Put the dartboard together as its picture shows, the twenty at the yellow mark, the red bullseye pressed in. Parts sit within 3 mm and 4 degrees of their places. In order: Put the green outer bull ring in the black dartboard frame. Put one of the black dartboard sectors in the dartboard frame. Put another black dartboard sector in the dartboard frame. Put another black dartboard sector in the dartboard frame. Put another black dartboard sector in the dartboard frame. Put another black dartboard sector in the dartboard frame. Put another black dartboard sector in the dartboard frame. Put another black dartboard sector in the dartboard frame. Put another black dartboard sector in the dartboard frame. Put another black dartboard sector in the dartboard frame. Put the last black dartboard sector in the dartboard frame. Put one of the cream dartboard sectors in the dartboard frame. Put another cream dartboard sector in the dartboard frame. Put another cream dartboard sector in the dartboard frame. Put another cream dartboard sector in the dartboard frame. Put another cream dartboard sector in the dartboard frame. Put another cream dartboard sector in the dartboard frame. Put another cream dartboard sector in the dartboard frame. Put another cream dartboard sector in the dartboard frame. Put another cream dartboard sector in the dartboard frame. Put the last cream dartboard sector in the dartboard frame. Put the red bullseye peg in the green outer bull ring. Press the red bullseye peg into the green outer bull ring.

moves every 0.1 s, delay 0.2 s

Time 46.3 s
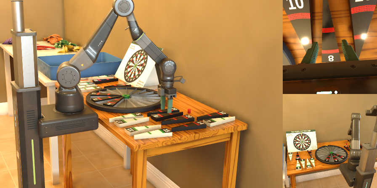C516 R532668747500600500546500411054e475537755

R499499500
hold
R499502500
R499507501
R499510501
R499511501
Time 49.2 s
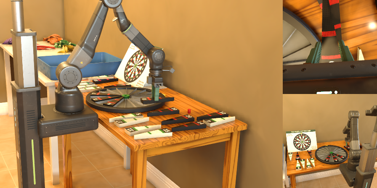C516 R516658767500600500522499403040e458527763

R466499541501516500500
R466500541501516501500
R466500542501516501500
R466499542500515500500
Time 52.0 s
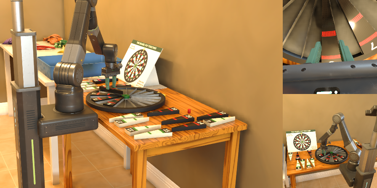C516 R454666842500600500430500429040e425530800

R500507499
R500506499
R500504499
hold
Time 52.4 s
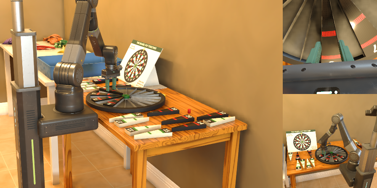C516 R454669842500600500430500429040e426532803

R499500499500500500515
hold
hold
hold
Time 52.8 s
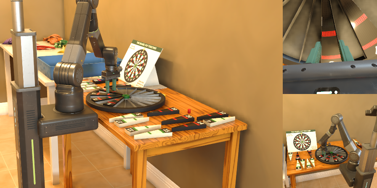C516 R454670842500600500430500429040e426533804

hold
hold
hold
hold
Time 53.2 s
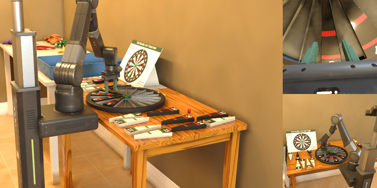C516 R454670842500600500430500429055e426533804

R500491499
R500483502500498500500
R497482513501493500500
R494485526500489500500
R493490535500486500500
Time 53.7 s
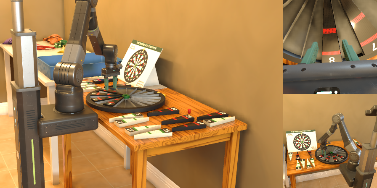C516 R454666844500600500432500427055e425531801

R492495539500483500500
R491498541500482500500
R491499542500482500500
R492499541501482500500
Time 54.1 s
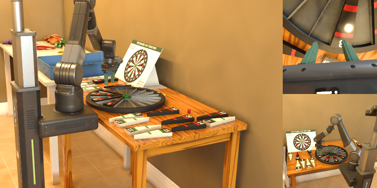C516 R451662860500600500451500413055e422533805

R492499541501483500500
R491499541500483500500
R491499541500482500500
R492499541501482500500
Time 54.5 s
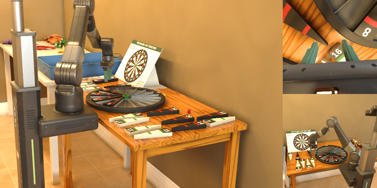C516 R447662879500600500476500403055e420540815

R492499541501482500500
R492499541501483500500
R491500541500483500500
R491500541500482500500
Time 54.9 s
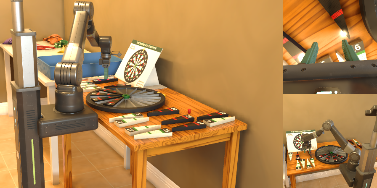C516 R443662898500600500504500400055e418549825

R491500541501482500500
R492503539501483500500
R492507536501485500500
R494511526501489500500
